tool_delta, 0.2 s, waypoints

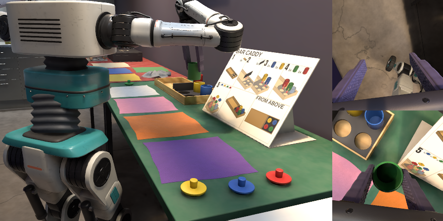R 122 178 1224, 19 97 17, 68 0 -74, 55. L -622 135 1457, 0 100 -1, 98 0 21, 90. Base. Camera 361, 0 29 96, 100 -1 0

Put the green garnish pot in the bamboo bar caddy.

R528464515502501491496 L500500500 B500500500
